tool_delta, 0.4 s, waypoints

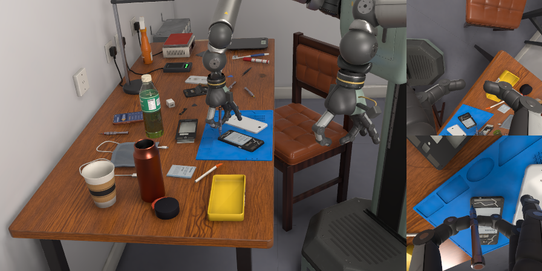R 2 710 1308, 2 100 -1, 63 0 78, 5, tips 0 -13 129, 23 81 144, 0 10 131, -23 81 144. L 266 552 884, -17 98 -8, -91 -18 -37, 26, tips 0 23 129, 23 -102 129, 0 -21 131, -23 -102 129. Base. Camera 770, -4 49 87, 100 8 0

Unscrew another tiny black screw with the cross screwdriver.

R504500503497500394495t500521484i500501500m500467468r500501500 L500500500500500500501t500501500i500500500m500500500 B500500500
